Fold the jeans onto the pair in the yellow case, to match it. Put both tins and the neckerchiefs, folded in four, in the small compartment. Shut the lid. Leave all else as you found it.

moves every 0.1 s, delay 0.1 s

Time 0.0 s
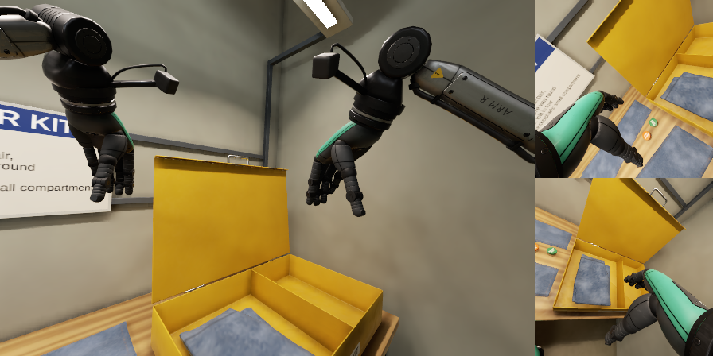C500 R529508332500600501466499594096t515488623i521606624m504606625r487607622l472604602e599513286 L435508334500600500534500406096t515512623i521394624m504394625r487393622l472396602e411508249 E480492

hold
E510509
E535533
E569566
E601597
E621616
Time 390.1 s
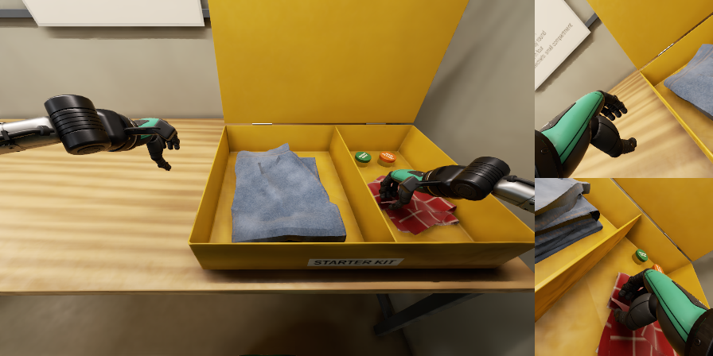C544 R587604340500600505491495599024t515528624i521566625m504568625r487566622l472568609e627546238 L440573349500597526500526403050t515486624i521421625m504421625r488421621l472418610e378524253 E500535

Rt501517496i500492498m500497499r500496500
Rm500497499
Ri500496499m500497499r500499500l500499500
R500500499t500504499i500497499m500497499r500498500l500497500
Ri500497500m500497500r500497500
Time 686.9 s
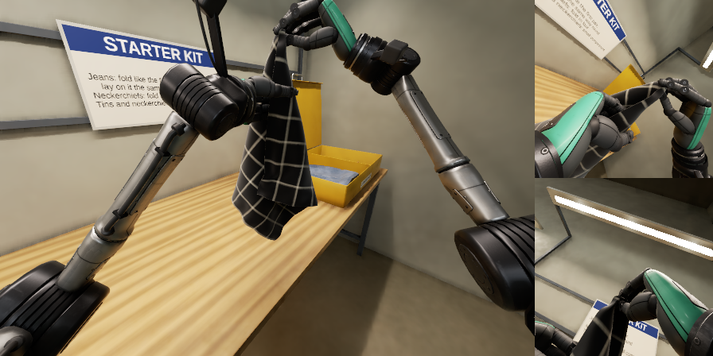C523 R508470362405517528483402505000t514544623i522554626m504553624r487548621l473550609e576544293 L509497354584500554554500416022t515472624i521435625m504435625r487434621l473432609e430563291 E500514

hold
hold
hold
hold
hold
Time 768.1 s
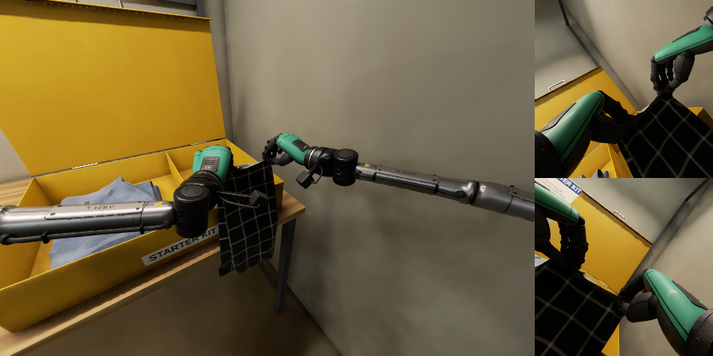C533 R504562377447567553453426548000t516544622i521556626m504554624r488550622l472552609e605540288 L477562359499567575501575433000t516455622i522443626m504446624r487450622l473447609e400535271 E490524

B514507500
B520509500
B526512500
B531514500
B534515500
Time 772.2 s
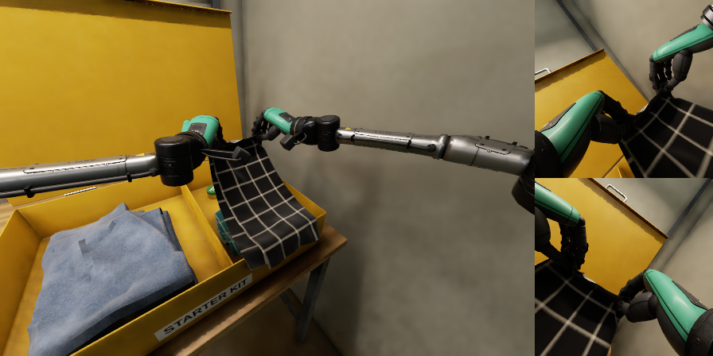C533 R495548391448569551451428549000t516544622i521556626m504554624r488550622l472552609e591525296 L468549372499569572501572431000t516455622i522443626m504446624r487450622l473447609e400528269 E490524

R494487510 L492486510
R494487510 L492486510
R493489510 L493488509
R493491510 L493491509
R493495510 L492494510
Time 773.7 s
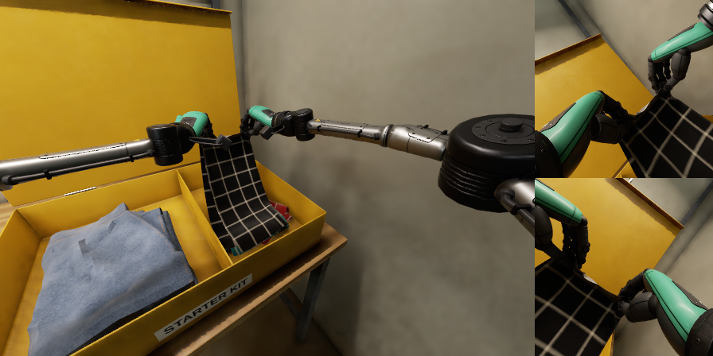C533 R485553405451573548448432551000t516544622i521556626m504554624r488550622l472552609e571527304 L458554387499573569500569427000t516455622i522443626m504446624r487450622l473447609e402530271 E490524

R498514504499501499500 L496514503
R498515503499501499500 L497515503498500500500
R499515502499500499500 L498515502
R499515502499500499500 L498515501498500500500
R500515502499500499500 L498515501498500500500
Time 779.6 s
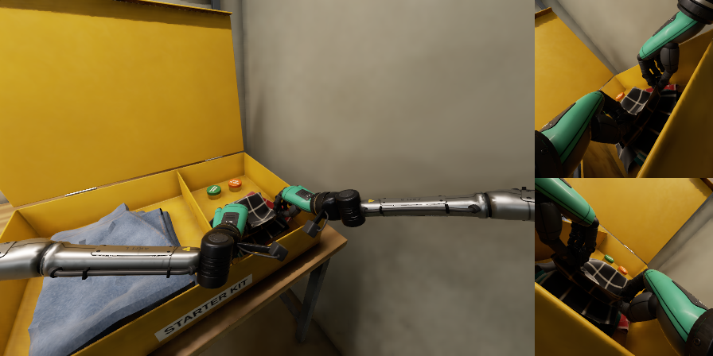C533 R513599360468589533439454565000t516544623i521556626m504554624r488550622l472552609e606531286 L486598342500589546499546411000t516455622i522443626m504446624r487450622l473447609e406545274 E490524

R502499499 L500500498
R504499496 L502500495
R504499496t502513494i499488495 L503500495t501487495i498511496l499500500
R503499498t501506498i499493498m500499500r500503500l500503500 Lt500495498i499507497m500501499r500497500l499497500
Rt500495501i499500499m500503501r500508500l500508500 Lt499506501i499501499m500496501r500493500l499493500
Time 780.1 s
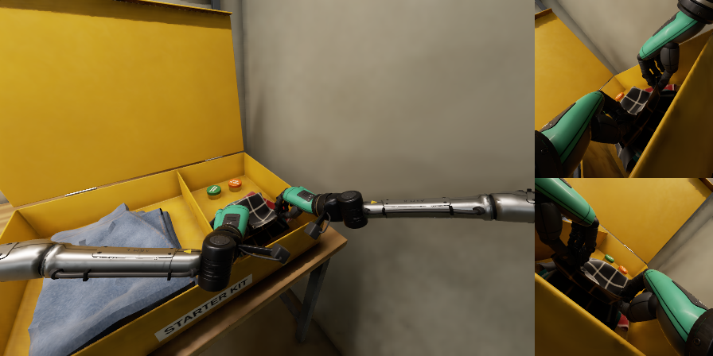C533 R514599359468589533439454564000t516544623i522556626m504554624r488550622l472552609e607531285 L487598341500589546499546411000t516455622i521443626m504446624r487450622l473447609e407546275 E490524

Rt499491502i499502500m500504501 Lt499510502i500499499m500495501r500493500l500493500
Rt499490502i500502500m500505501r500506500l500506500 Lt499511502m500495501r500494500l500494500
R499499499500499500500i500503500m500502500 Lm500498500
Rt500496500i500503500m500503500r500504500l501504500 Lt500504500i500497500m500497500r500496500l500496500
hold
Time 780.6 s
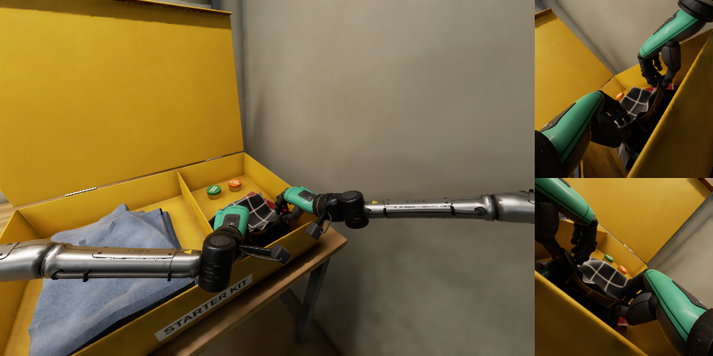C533 R515599359468589533438454564010t515534625i521559625m504559625r488559622l472561609e607531285 L487599341500589546499546411010t515466624i521441625m504441625r487441622l472439609e406546275 E490524

hold
Rl500501500
Rt500498500i500503500m500502500r500502500l500502500 Lt500502500i500497500m500498500r500497500l500498500
hold
Ri500502500l500502500 Lr500498500
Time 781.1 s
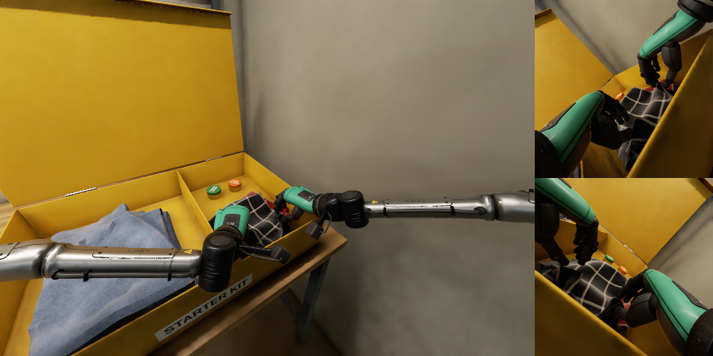C533 R514599359468589533438454564015t515532624i521562626m504562625r488563622l473565609e607531285 L487598341500589546499546411015t515468624i521438625m504438625r487437622l472435609e407546275 E490524

Rr500501500
Rt500498500i500502500m500503500r500503500l500503500 Lt500503500i500498500m500498500r500498500l500498500
R501499499l500502500 L500499499
Lm500498500
hold
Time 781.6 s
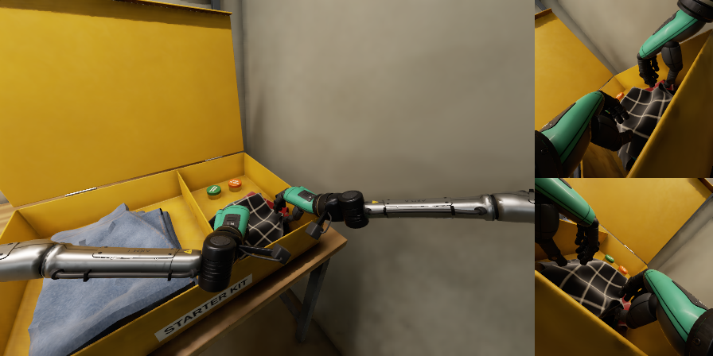C533 R515598359468589533438454564021t514529624i521565626m504565625r488566622l473568609e607531284 L487598341500589546499546411021t515471624i521435625m504435625r487434622l473433609e406545275 E490524

Rt501497500i500502500m500502500r500502500l500502500 Lt500502500i500498500m500498500r500498500l500498500
R500499499 L501499499m500498500
R501497499t500497500i500503500m500502500r500502500l500503500 L501497498t500503500i500497500m500497500r500497500l500497500
R502495498 L501495497
R503492497t500498500i500502500m500502500r500502500l500502500 L501492497m500498500r500498500l500498500
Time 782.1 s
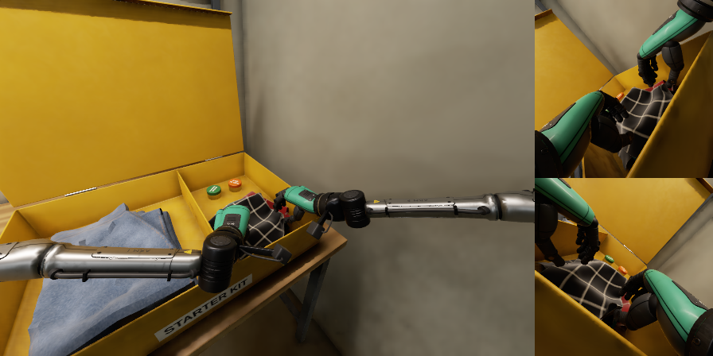C533 R515597359468589533438454564027t515526624i521568626m504568626r488568622l473571609e608530284 L488597340500589546499546411028t515474624i521432625m504432625r487431622l473430609e406545275 E490524

R503489497 L501489496
R503487498t500498500i500502500m500502500r500502500l500502500 L501487496t501502500i500498500m500498500r500498500l500498500
R503486499 L501487497
R503486499t500498500i500502500m500502500r500502500l500502500 L500486498t500503500i500497500m500498500r500498500l500497500e499491500
R503486500t500498500l500502500 L499485498l500498500e497490499
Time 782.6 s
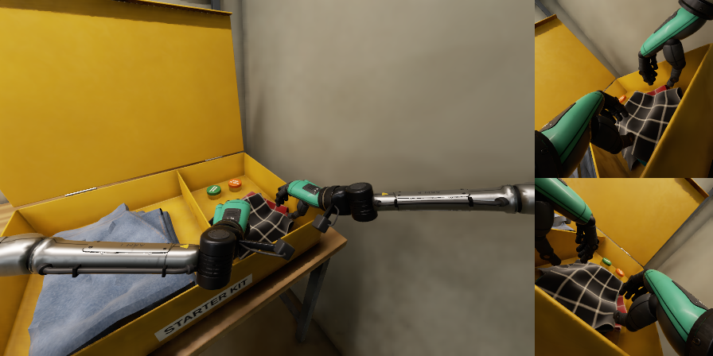C533 R517591357468589533438454564032t515524624i521570626m504570626r488571622l473573609e609525281 L488591339500589546499546411032t515477624i521429625m504429625r487429622l473427609e406542274 E490524

R502485501t500497500i500503500m500503500r500503500l500503500 L499484498t500503500i500498500m500498500r500498500l500497500e498491499
R502483502i500502500r500502500 L498483498m500498500e497492498
R502481502t500497500i500503500m500503500r500503500l500503500 L497482498t500503500i500498500m500497500r500497500l500498500e496491497
R502480502 L497480498e496490497
R502479502l500501500e498484495 L497479499e496490497
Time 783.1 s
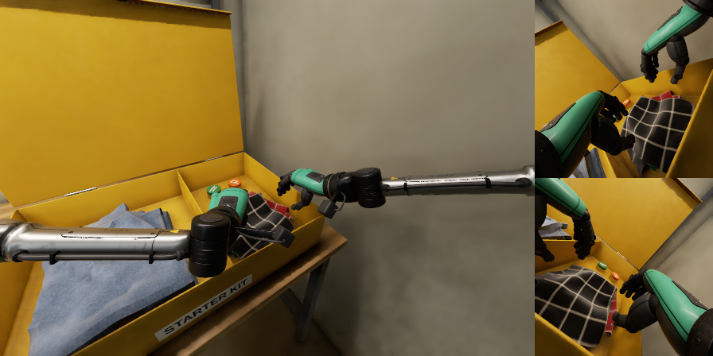C533 R518581358468589533438454564039t515520624i521574626m504574626r488575622l473577609e608516279 L487582338500589546499546411039t515480624i521426625m504426625r487425622l473424609e404537273 E490524

R502478502e500489494 L497478500e496490497
R502476503e501490494 L497476500e496489497
R501475503e501491494 L497474499e496488496
R500472503e500490494 L497471500e497487496
R501470504e499489494 L496470500e497486496
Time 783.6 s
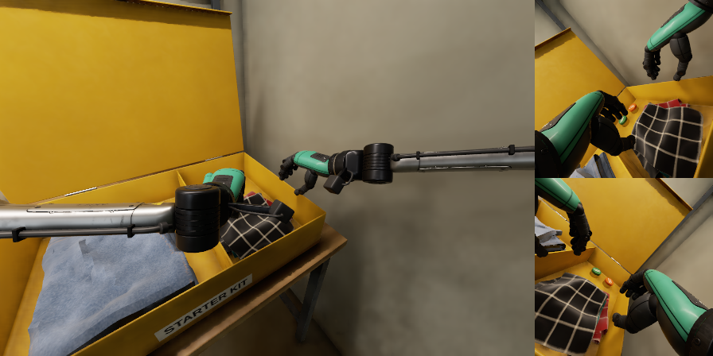C533 R519568360468589533438454564040t515519624i521575626m504575626r488575622l473577609e609511276 L485568337500589546499546411040t515481624i521426625m504426625r487425622l473424609e402531271 E490524

R501476503e499491495 L497477500e497489496
R500488501e499495498 L499488500500500499500
Re500499499
hold
hold
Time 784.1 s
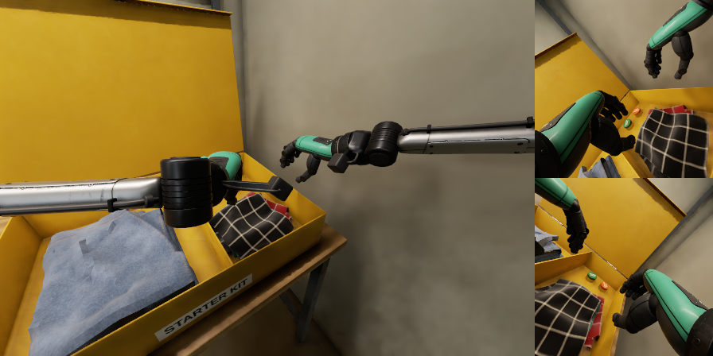C533 R519562360468589533438454564040t515519624i521575626m504575626r488575622l473577609e608508274 L484562337501589545500545411040t515481624i521426625m504426625r487425622l473424609e401528270 E490524

R489508501498501498500t500502500i500498500m500499500r500497500l500497500e497508510 L487492492501500500500i500499501m500499500l500499500
R479518501496502496500t501508499i500495499m500497499r500494500l500494500e491516521 L474485484502500500500t500502501i500498501m500498500r500499500l500498500
R475522502495503495500t500505500i500494500m500494500r500495500l500497500e486517525 L469482482502500500500t500502500i500498500
R476522502495503495500t500504500i500495500r500494500l500496500e485516523 L470485483502500500500r500498500l500498500
R479522502495502496500t500502500i500496500m500495500l500495500e485516521 L474487486502500500500
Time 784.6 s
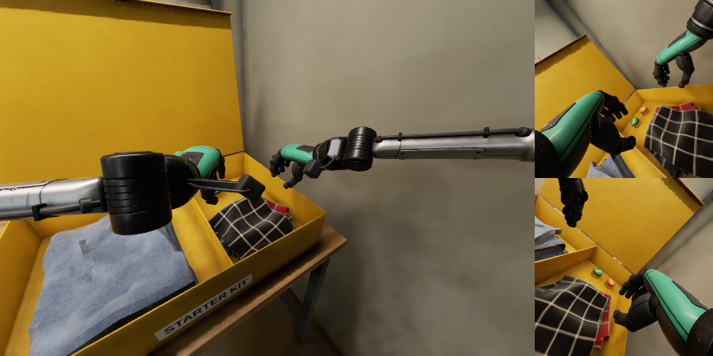C533 R510571361476593527438464569029t515525624i521569625m504570625r488569622l472572610e603515284 L473556331501587549500549413044t515483624i521424625m504424625r487424622l473422609e390527259 E490524

R481523503495502496500t500503501i500495500m500495500r500494500e483513520 L478489489502500500500t500501500i500499500m500499500r500498500l500498500
R482522504496502496500t500503500i500495500m500495500l500495500 L480490491i500499500
R482524504496502496500t500503500i500495500m500495500r500495500l500495500 L479491492t500502500i500498500m500498500
R482525504496501496500t500505500i500496500m500496500 L480493493
R483525504496501497500i500496500m500495500r500496500l500496500 L481493494r500499500l500499500
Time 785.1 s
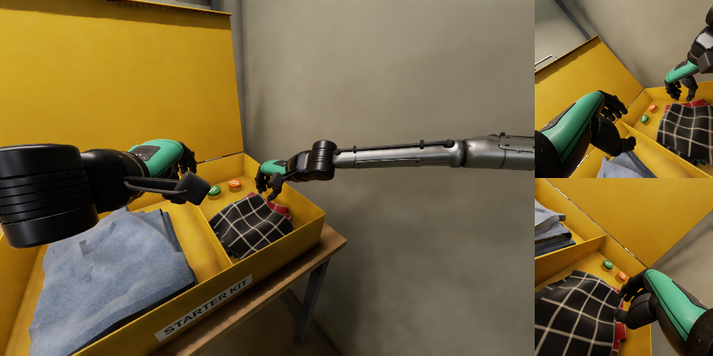C533 R500584364484597519437475574018t515529624i521562625m504562625r488562622l472564610e592520294 L461551326501586550500550414047t515484624i521422625m504422626r487422622l473420609e382528246 E490524

R484525504496501497500t500504500i500497500 L484494495
R486525504496501496500t500505500i500496500m500495500r500496500l500496500e475503513 L486495496t500501500i500499500m500499500r500498500l500499500
R489523504496501496500t500505500 L490496497
R491520503496501497500t500502499m500499499 L493497498
R494519502498501498500t500508497i500494498m500497498
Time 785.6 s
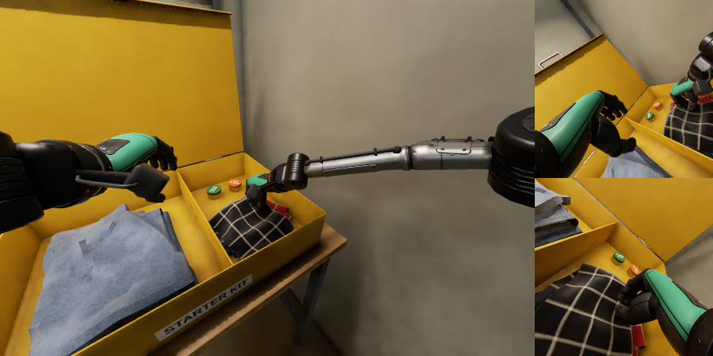C533 R493597365490599511438485577006t515536624i521557626m504557625r488557622l472559610e580522300 L455548324501587550500550413049t514485624i521421625m504421626r487420622l473419609e378529238 E490524

R496517501t500501500i500499500m499500500
R498515501m500500501 L501500499
R498513501
R499512500
R499512500
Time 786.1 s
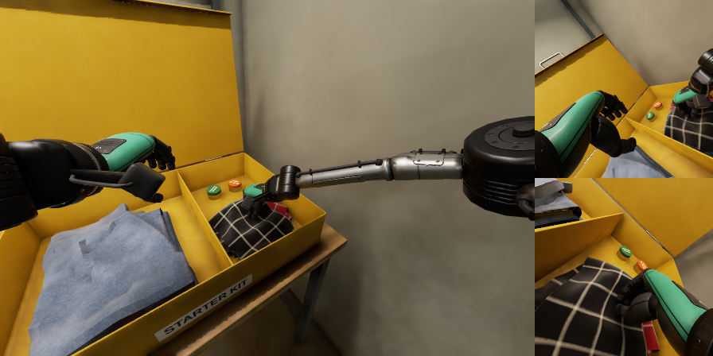C533 R492606366491599511438486577004t515537624i521556625m504556625r488557622l472559610e577527302 L455548324501587550499550413049t514485624i521421625m504421626r487420622l473419609e378529238 E490524

R500510501
R500507501
R499504501500501500500
R498502502
R497501503500502500500t499500500
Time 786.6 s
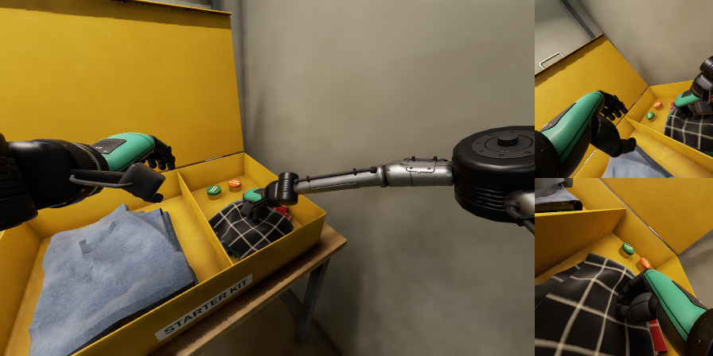C533 R491609367491599511439486578004t515537624i521556625m504556626r488557622l472559610e576530303 L454548324501587550500550413049t514485624i521421625m504421626r487420622l473419609e378529238 E490524

R497500504500502500500i500501500
R496500504500502500500e493499502
R495500505500502500500e492499502
R494500506500502500500e492500502
R494500506500502500500t501500500i500502500
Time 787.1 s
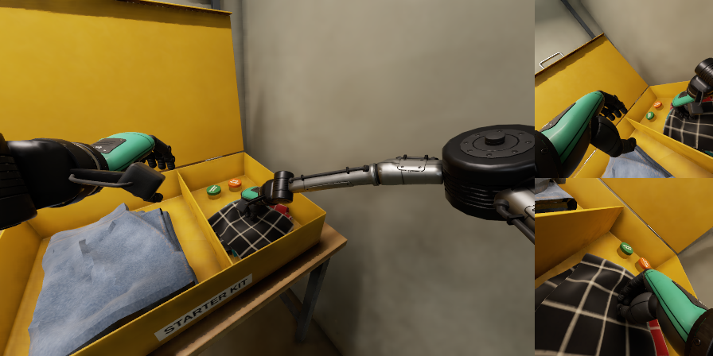C533 R489609369492599511442486580004t514537624i521555625m504556625r488557622l472559610e573529304 L455548324501587550500550413049t514485624i521421625m504421626r487420622l473419609e378529238 E490524

R493500506500502500500
R493500507i500502501
R496500504i500502501
hold
hold
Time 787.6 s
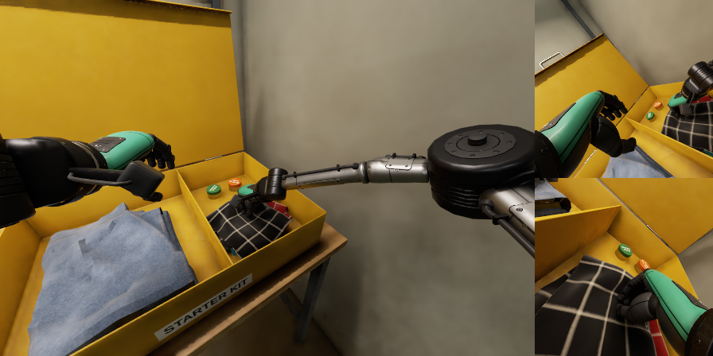C533 R487609371492599511443486581004t515537624i521556625m504556625r488557622l472559610e569530305 L455548324501587550499550413049t514485624i521421625m504421626r487420622l473419609e378529238 E490524

R500500500
hold
R500492500499500499500
R500483499498500499500
R500479498498499498500
R501482496497499498500i500499500
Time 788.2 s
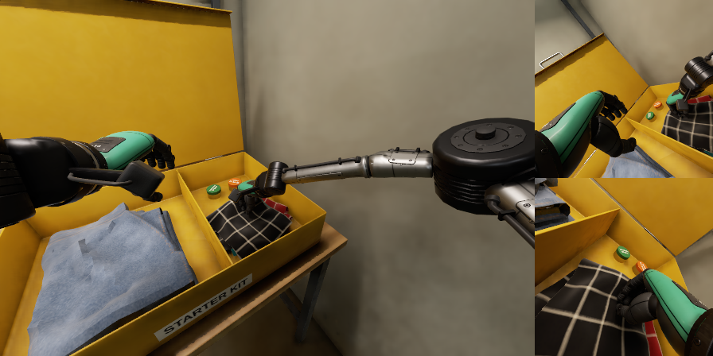C533 R487603371494599509442489581005t515537624i521557626m504556625r488557622l472559610e570527304 L455548324501587550500550413049t514485624i521421625m504421626r487420622l473419609e378529238 E490524

R502485492495498496500
R503489486492497494500e498488498
R505491478491496493500
R507492470491496493500
R508494467491496493500
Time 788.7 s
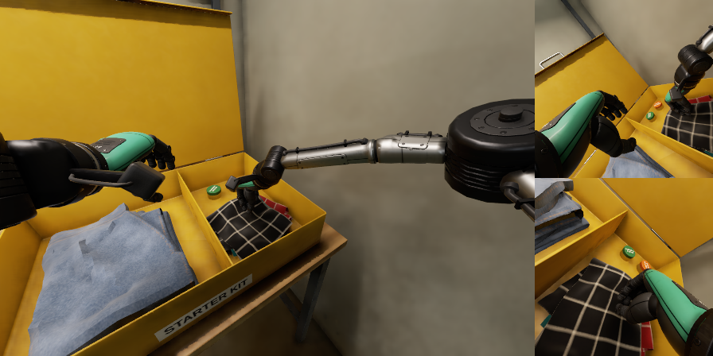C533 R489598361503600496438505578004t515537624i521556626m504556625r488557622l472559610e572521303 L455548324501587550500550413049t514485624i521421625m504421626r487420622l473419609e378529238 E490524

R508496468490496492500
R508500470491496493500e503494498
R507503472493497494500e503493498
R507506474494497494500e502497499
R507510475494497494500e502500500
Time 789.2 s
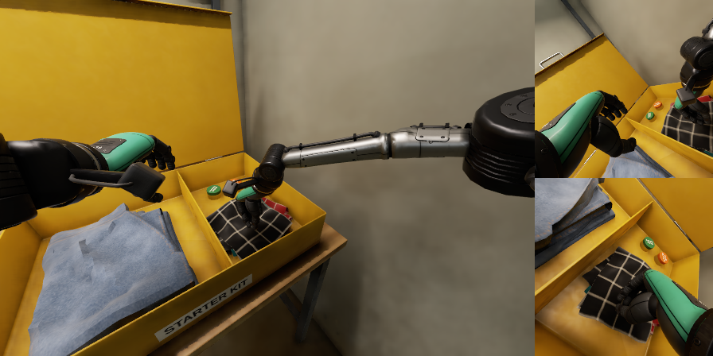C533 R494598345516597483435524572004t515537624i521556626m504556625r488557622l472559610e574518301 L455548324501587550500550413049t514485624i521421625m504421626r487420622l473419609e378529238 E490524

R506512479494497495500e499501501
R505513484494497495500
R503514488496498496500
R502515492498499498500
R501515495
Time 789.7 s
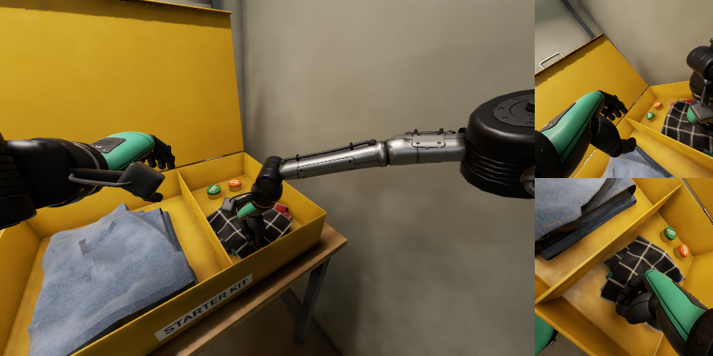C533 R496606336524594476434534567004t515537624i521556626m504556625r488557622l472559610e573520302 L455548324501587550500550413049t514485624i521421625m504421626r487420622l473419609e378529238 E490524

R501515497
R501513498
R500511500
R500509500
R500507500
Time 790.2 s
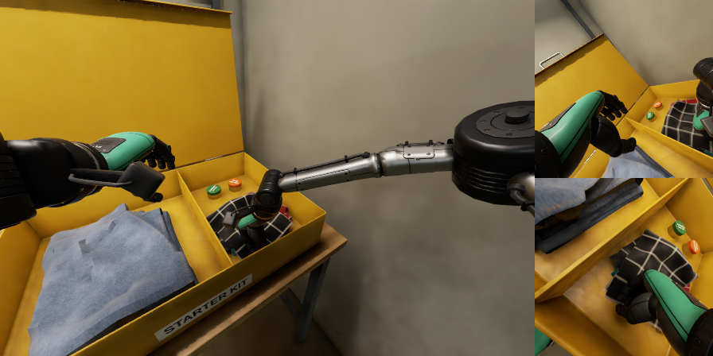C533 R496612336524594476434534567003t515537624i521555625m504556625r488557622l472559610e572523303 L455548324501587550500550413049t514485624i521421625m504421626r487420622l473419609e378529238 E490524

R500505499500501500500
R499504499500502500500
R497504498499502500500i501504501m500503501
R494504497499502500500
R492503497500503500500i501506502e490499502
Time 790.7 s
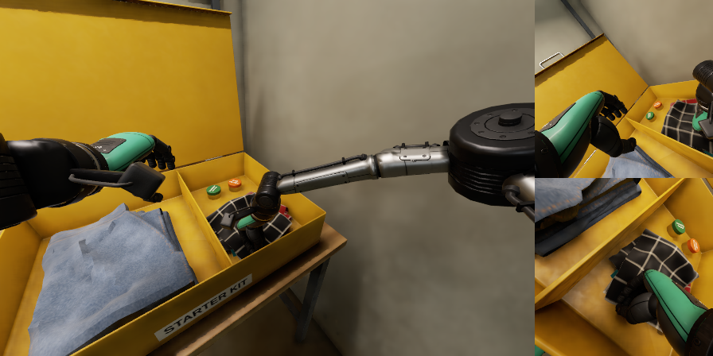C533 R495613336523594475436534569000t515537624i521552624m504553624r488557622l472559610e571523303 L455548324501587550499550413049t514485624i521421625m504421626r487420622l473419609e378529238 E490524

R490503497500503500500i501508502m499505502e488498502
R492503498i501509503m499506502
Rm499507503
Ri500509503r500501500
Ri500510503m500508503
Ri501511503m500508503
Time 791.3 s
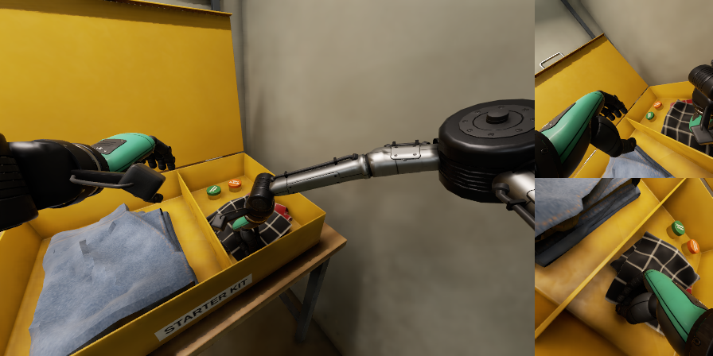C533 R492613336522594475438533571002t515537624i521553624m504554624r488557622l472559610e568523304 L454548324501587550499550413049t514485624i521421625m504421626r487420622l473419609e378529238 E490524

hold
Ri501511504m500508504
Ri501512504m500509504
hold
R497504501499501500500i501513503
R494503501499502500500i501513503m500509503
R492503502499503500500i501514503
R492503502500503500500
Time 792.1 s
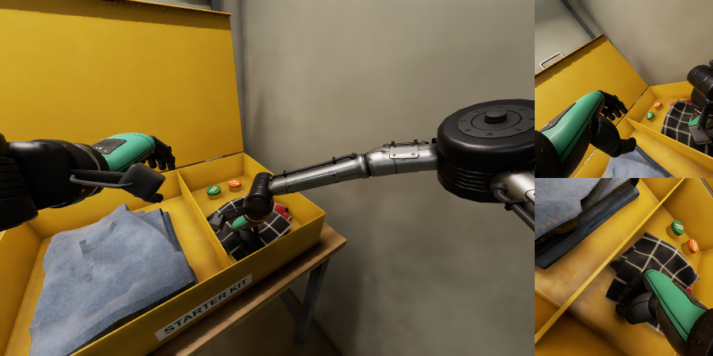C533 R491612336521594474439534572003t515537624i521555625m504556625r488557622l472559610e567523304 L454548324501587550499550413049t514485624i521421625m504421626r487420622l473419609e378529239 E490524

R492503502500502500500i501513503
R493503503500502500500i502513503
R494503503i502513503m500509503
R494503503500501500500
R494503504500501501500m499508503
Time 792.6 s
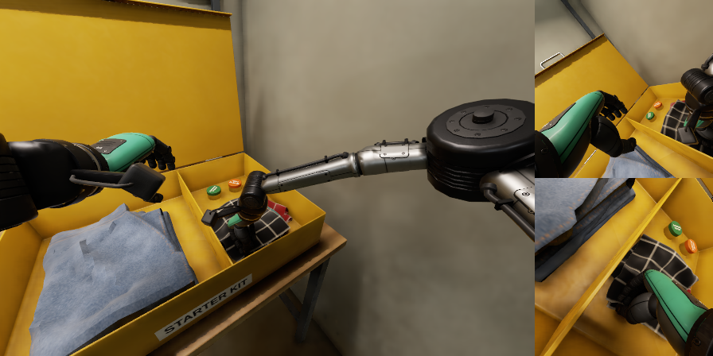C533 R488612337521594474442533574004t515537624i521556625m504557625r488557622l472559610e564523305 L454548324501587550499550413049t514485624i521421625m504421626r487420622l473419609e378529239 E490524

R495503504501502501500i501512503
R497504503m499507503
hold
Rm500506503
hold
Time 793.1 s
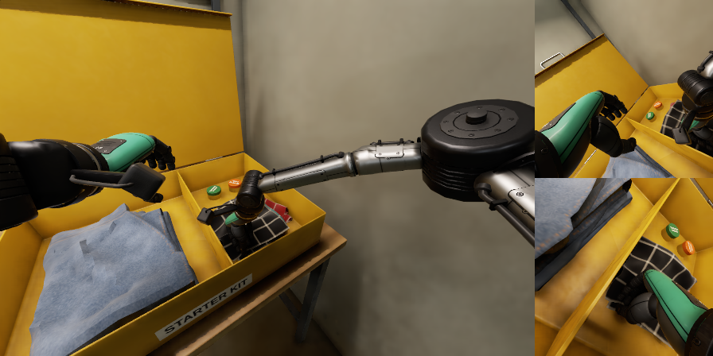C533 R486611338519595475443532576005t515537624i521557626m504557626r488557622l472559610e563523305 L454548324501587550499550413049t514485624i521421625m504421626r487420622l473419609e378529239 E490524

hold
Ri500511502m500506502
hold
R500502501
R500496500500500500500
R501490500501500501500t500499500l500501500
R501484501502500502500
R502478501503500503500t500496500i500501499m500501498r500504500l500503500e510485495
R502472502506500504500i500495498m500498497
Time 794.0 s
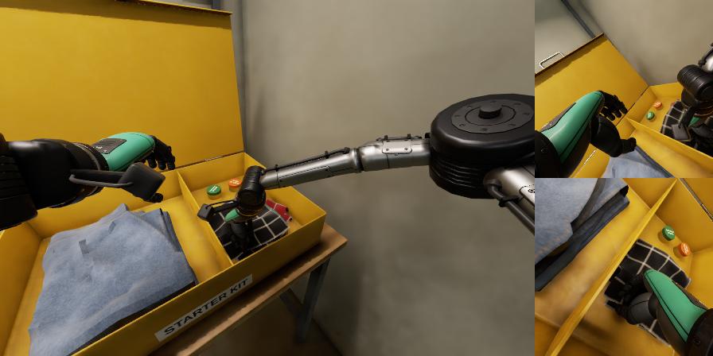C533 R486606337517596477443529577014t515536624i521568628m504563628r488557622l472560610e566519303 L455548324501587550499550413049t514485624i521421625m504421626r487420622l473419609e378529238 E490524

R503467506509500506500t500495500m500500498r500505500l500505500
R503463509509500507500t500496500i500498499r500504500
R503462511509500507500t500495500i500502499m500504500r500505500l500505500
R502462511509500507500t500496500i500503500m500504500r500504500l500504500e516484489
R503463511509500507500t500496500i500504500m500504500r500504500l500504500
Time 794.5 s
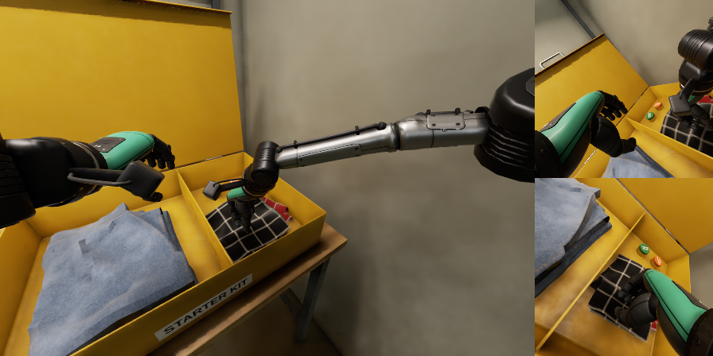C533 R487588342505600492440509580020t515530624i521564625m504564625r488565622l472567610e576510298 L455548324501587550499550413049t514485624i521421625m504421626r487420622l473419609e378529238 E490524

R503465510510500507500t500496500i500504500m500504500r500504500l500504500
R503468509510500507500t500496500i500504500m500504500r500504500l500504500 L500500500
R503469509510500508500t500496500i500504500m500504500r500504500l500504500
R503470509510500508500t500496500i500503500m500503500r500503500l500504500
R503470509510500507500t500495500i500504500m500504500r500504500l500504500e514494490
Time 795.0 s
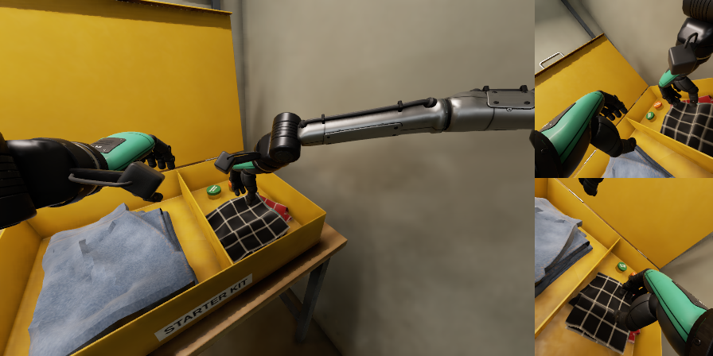C533 R488570348492599511441486579032t515524624i521570625m504571625r488571622l472573610e585507292 L454548324501587550499550413049t514485624i521421625m504421626r487420622l473419609e378529238 E490524

R503471508510500507500i500504500r500504500l500504500
R503472508510500508500t500495500i500504500m500504500r500504500l500504500
R502477507508500507500m500503500r500503500
R502489504
hold
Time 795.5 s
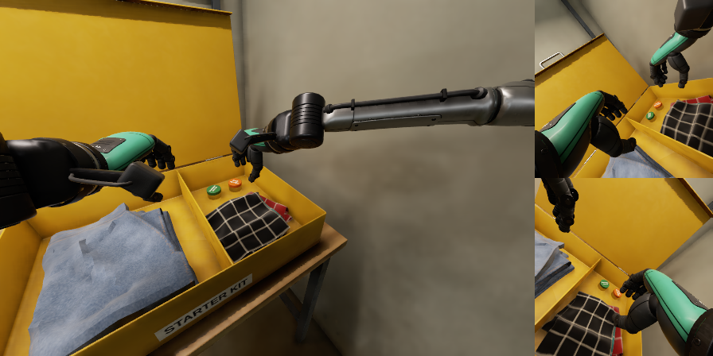C533 R489556353479594527444466575043t515518624i521576625m504576625r487576622l472578610e591507289 L454548324501587550499550413049t514485624i521421625m504421626r487420622l473419609e378529238 E490524

R500500500
hold
R500499500501500500500 B501502503
B504509513
B508519528
R495501500 B511529543
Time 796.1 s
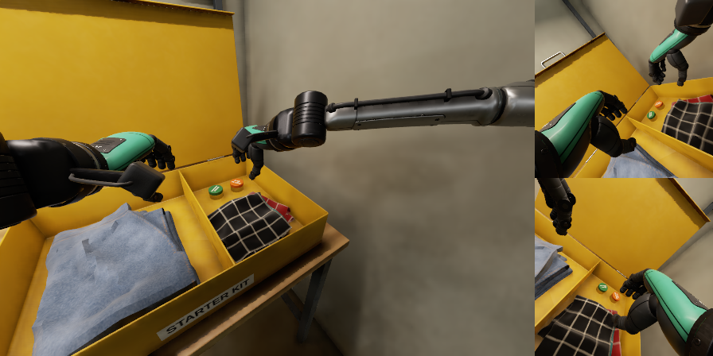C533 R489555353479594528444465575044t515517624i521576625m504576625r487577622l472578610e587507291 L454548324500587550499550413049t514485624i521421625m504421626r487420622l473419609e375529237 E490524

B514537556
B516543565
B517547569
B517547570
B516544567
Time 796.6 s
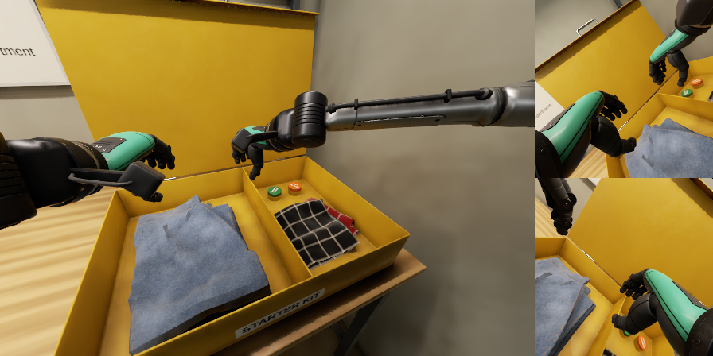C533 R489556353479594528444466575044t515517624i521576625m504576625r487577622l472578610e586507291 L454548324501587550500550413049t514485624i521421625m504421626r487420622l473419609e375529235 E490524

B514539560
B512532548
B509523534
B505512518
hold
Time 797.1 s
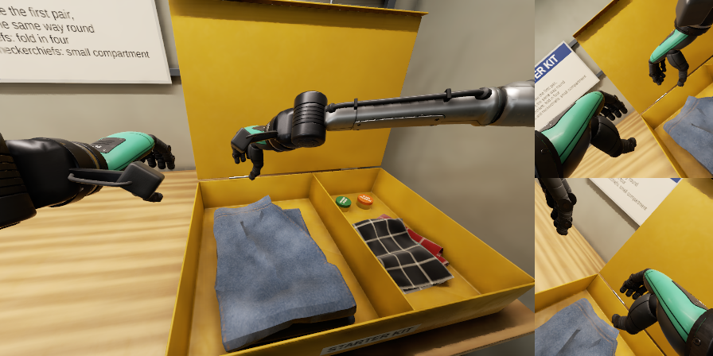C533 R490556353480594528443466575044t515517624i521576625m504576625r487577622l472578610e592507289 L455548324501587550500550413049t514485624i521421625m504421626r487420622l473419609e379529237 E490524

hold
hold
hold
hold
hold
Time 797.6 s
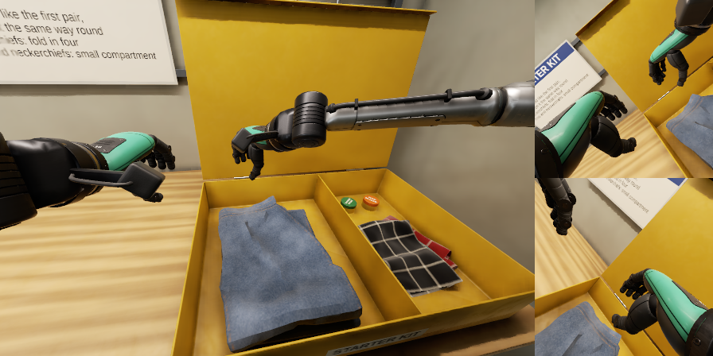C533 R490556353479594528444465575044t515517624i521576625m504576625r487577622l472578610e591507289 L455548324501587550499550413049t514485624i521421625m504421626r487420622l473419609e378529238 E490524

hold
hold
R500497499e502503501 L501497499
R499492499e505509504 L500492499e500502502
R500486499e505510504 L499486499e502502501
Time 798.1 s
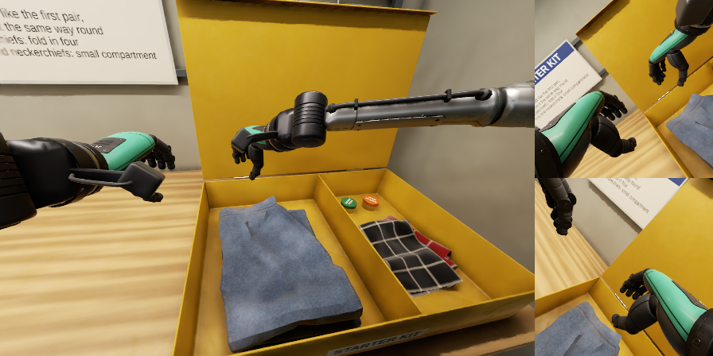C533 R489555353479594528444465575044t515517624i521576625m504576625r487577622l472578610e592509290 L455548324501587550499550413049t514485624i521421625m504421626r487420622l473419609e378530239 E490524

R501480499501500500500e504504503 L500481499e502496500
R501476499e503499501 L501476499501500500500e503491500
R500471499e501497501 L500472499e503489500
R500476500e500497500 L499476499e503490500
R500482500e500495500 L500481500e503490500
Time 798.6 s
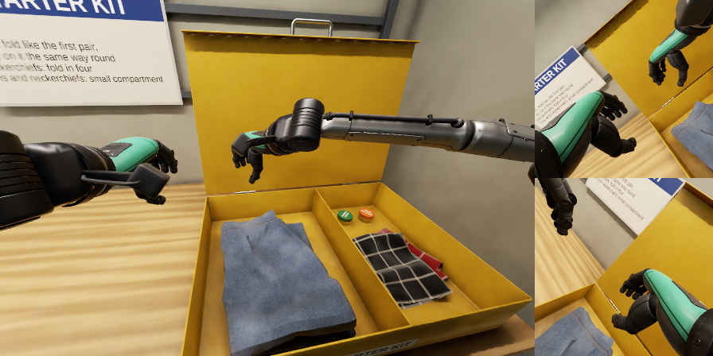C530 R488554357479594529443465575044t515517624i521576625m504576625r487577622l472578610e592521296 L453547328501586551500551414049t514485624i521421625m504421626r487420622l473419609e379537244 E490524

R500482501e499492499 L500482501e503488499
R500479500e499489499 L500479501e503486499
R500480499e498490499 L500479500e503486499
R500480500e498490499 L500479499e503486499
R500481501e498490499 L500482500e503486499
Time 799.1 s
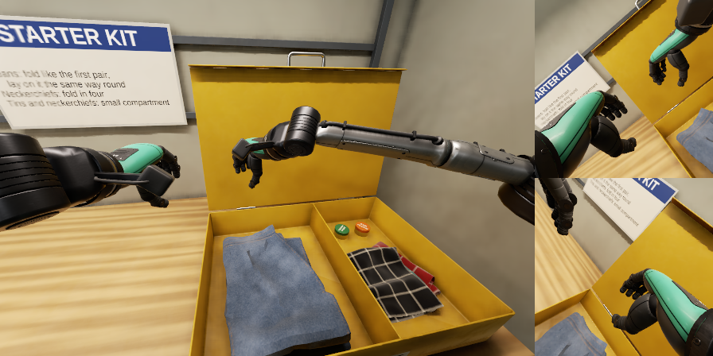C528 R488556362480594529443465575044t515517624i521576625m504576625r487577622l472578610e591528299 L453549333501586551500551414049t514485624i521421625m504421626r487420622l473419609e380543247 E490524

R500482500e498490499 L500482501e503487500
R500483500e498491499 L500483501e503489500
R500482500e498492499 L500481500e503489500
R500482500e498492499 L500482500e503489500
R500483500499500500500e497493500 L500483500e503490500
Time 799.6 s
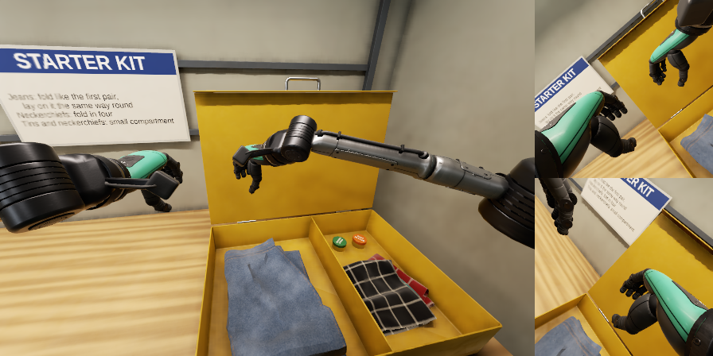C526 R487557365479594529443465574044t515517624i521576625m504576625r487577622l472578610e589534302 L452550336501586551500551414049t514485624i521421625m504421626r487420622l473419609e381547250 E490524

R500484500e497495500 L500484500e504492501
R499485500e497497500 L500484500499500500500e504493501
R500488501e497498499 L500487500e504494500
R500492501e497502499 L500492500e504498500
Re497508500 Le504505501
